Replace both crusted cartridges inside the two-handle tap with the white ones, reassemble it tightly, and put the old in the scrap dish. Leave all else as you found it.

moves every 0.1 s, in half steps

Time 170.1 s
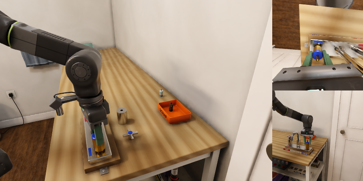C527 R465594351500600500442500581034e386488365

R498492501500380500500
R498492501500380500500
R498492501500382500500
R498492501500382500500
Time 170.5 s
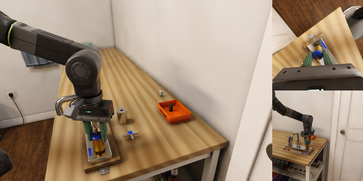C527 R465594351500600500400500505034e386488365

R497492500500382500500
R497490500500380500500
R497490500500386500500
R498490501500416500500
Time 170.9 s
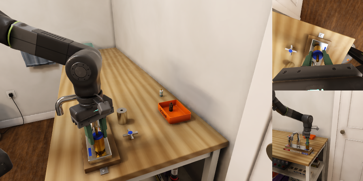C527 R465594351500600500433500426034e386488365

R498490501500448500500
R497496500500476500500
hold
hold
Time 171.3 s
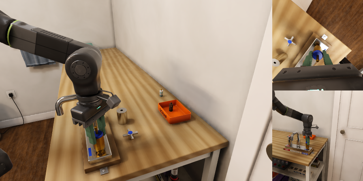C527 R465593351500600500452500412034e385488365

R497498500500500500500
hold
R497494500
R498478501
R498458501
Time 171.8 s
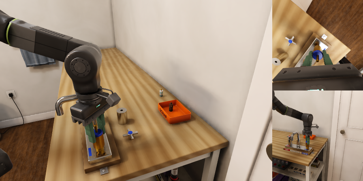C527 R465590351500600500452500412034e385487365

R497438500
R498428501
R507436505
R516452510
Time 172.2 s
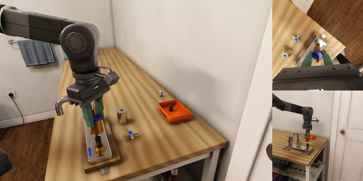C527 R466576351500600500452500412034e380485365

R531476519
R546498527
R559518534
R567530538
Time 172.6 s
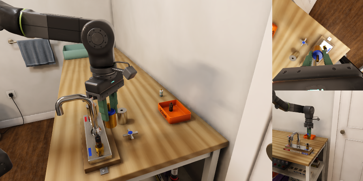C527 R477577358499600500452500412034e388490367

R573540541
R577544543
R578546544
R577546543
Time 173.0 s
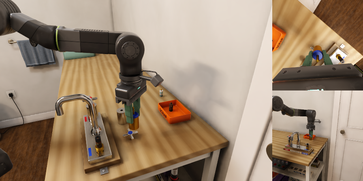C527 R494587367499600500452499412034e403503372

R573548541
R567546538
R549540527
R527530517
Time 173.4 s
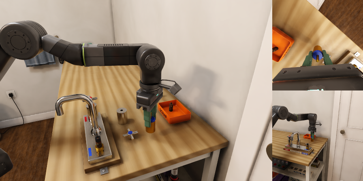C527 R508598375499600500452499412034e416520377

R511512507
hold
hold
R496498498
R496500498
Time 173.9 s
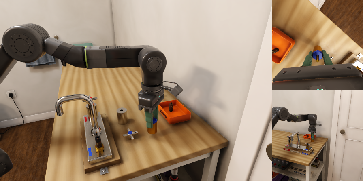C527 R508599375500600500452500412034e417522378

R497512500
R499526498
R499528498
R497518500
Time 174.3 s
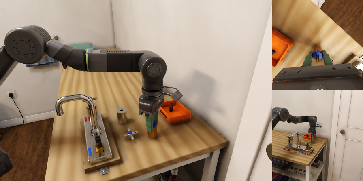C527 R509604375500600500452500412034e418524378

R497506500
R497500500
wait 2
R497498500500500500513
hold
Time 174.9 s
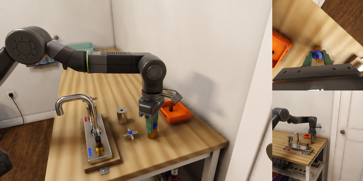C527 R509605375500600500452500412034e418524378

hold
hold
hold
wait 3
R496478498
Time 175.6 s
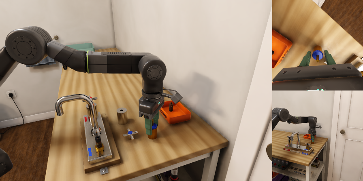C527 R508605375500600500452500412047e418524378

R496456498502500499483
R497436500
R497428500499504498500
R492434496496514495500
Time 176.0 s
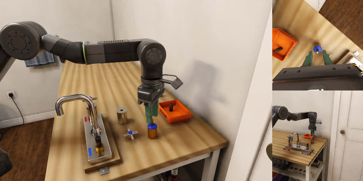C527 R508591375501600500450500414030e416520377

R482448491494526492500
R472460485491536489500
R461468478489544486500
R449478470484558484500
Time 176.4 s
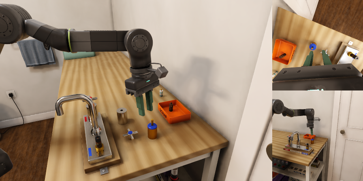C527 R502583371509599491426500432030e407508377

R441488466479570484500
R436496467474576488500
R436500467472578492500
R438502466471578493500
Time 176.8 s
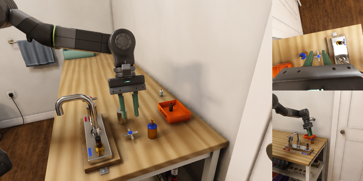C527 R489583363505594467401500483030e398499379

R438502466469578497500
R434502464470580504500
R431504464471580509500
R428506461473576512500
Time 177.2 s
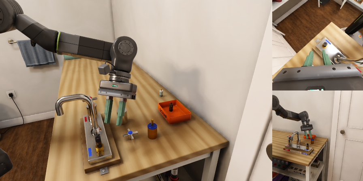C527 R475584356478584451409500541030e400502380

R427508462477570513500
R442512470483552511500
R462516482491532508500
R481510493497514505500
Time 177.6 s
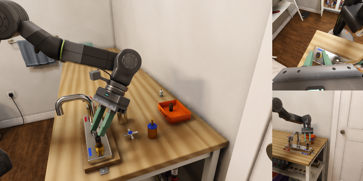C527 R464587350456577453427500569030e405506378

R492502496500504503500
R497500500
hold
hold
hold
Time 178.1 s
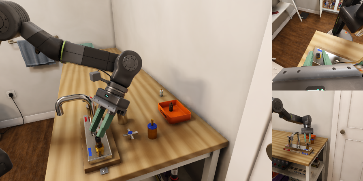C527 R464587350456577454428500569030e405506378

R497512500
R497524500
R498528501
R498522501
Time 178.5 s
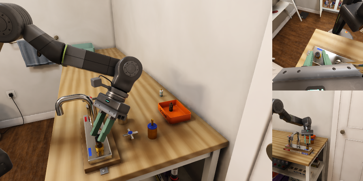C527 R464592350455577454428500569030e407508378

R497512500
R499504498
hold
R497498500500500500483
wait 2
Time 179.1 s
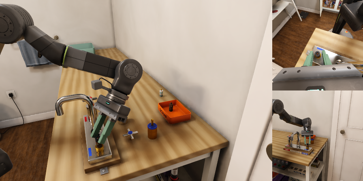C527 R464593350456577454428500569030e407508378

hold
hold
hold
hold
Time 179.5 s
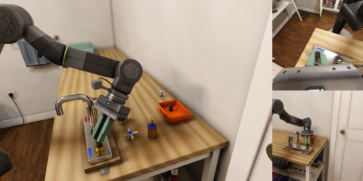C527 R464593350456577454428500569016e407508378

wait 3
R497484500
R497466500
R501442504499492498500
R507434512500482500500
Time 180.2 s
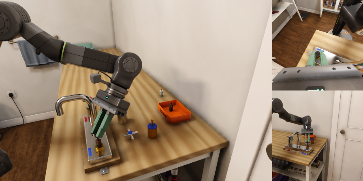C527 R464587350457577452426500567016e405506378

R516442526500478500500
R523456538500476500500
R533474556500470500500
R542490566500464500500
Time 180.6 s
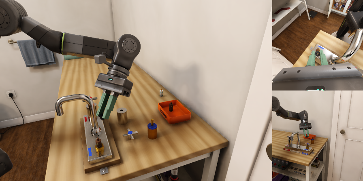C527 R470577359467577445414500552016e402504383

R551504577500456500500
R553512583500450500500
R554514585499446498500
R554514585500442497500
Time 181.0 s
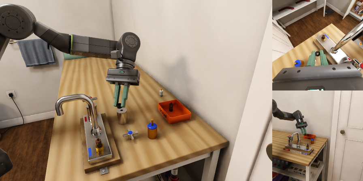C527 R482579377488576437402500518016e403509394

R554514585502440499500
R556514586500438500500
R556514586500436500500
R556514586502436499500
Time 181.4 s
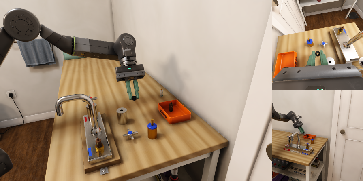C527 R494583396518576438404499472016e401511403

R557514585502436499500
R556514586502436499500
R556514586502438499500
R556514586502440499500
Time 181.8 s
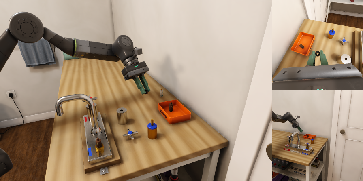C527 R507586415544577453428499431016e401514409

R556514586502442499500
R554514588502446499500
R554514588502450499500
R556514586502452499500
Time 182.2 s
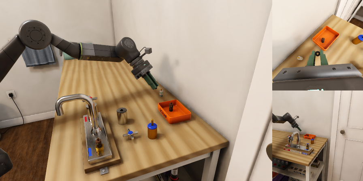C527 R519590435559577475461499408016e404522413

R553516580502458499500
R548518574502466499500
R536520556502476499500
R521520535502484499500
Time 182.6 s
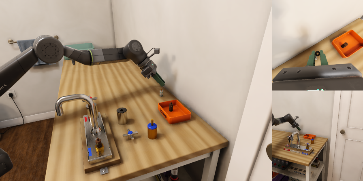C527 R529594451563577491486499401016e409537419

R507510515
R501502504
hold
hold
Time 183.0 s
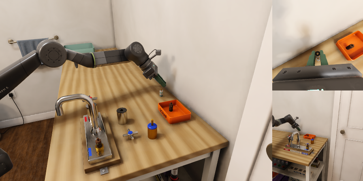C527 R531596453564577493489500401016e410540419

R496498498
R493500498
R490502500
R488504502
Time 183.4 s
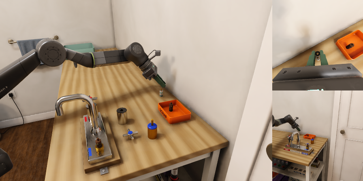C527 R530597453564577493489500401016e410539419

R488506502
R490506500
R490506500
R490506500
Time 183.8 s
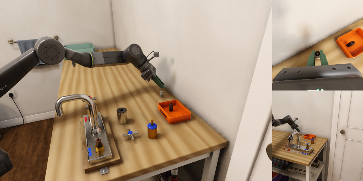C527 R528599454564577493489500401016e409537419

R490506500
R494506499
R497508500
R499510498
